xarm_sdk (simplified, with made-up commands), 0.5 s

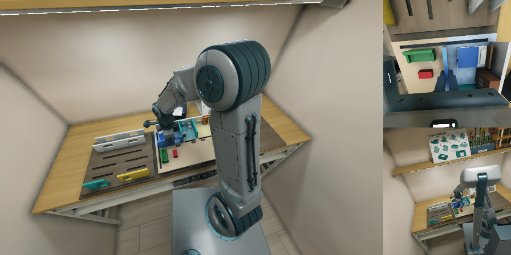R 404 224 78, 0 0 -100, 98 19 0, 7. Base. Camera 1 143 643, 65 -6 -76, -9 -100 0
arm.set_servo_cartesian([404.2, 224.0, 78.1, -179.7, -0.1, 100.7])
arm.set_gripper_position(57)
base.move(0.0, 0.0, 0.0)

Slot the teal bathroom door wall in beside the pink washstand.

arm.set_servo_cartesian([404.3, 224.2, 79.9, -179.8, -0.1, 100.7])
arm.set_gripper_position(189)
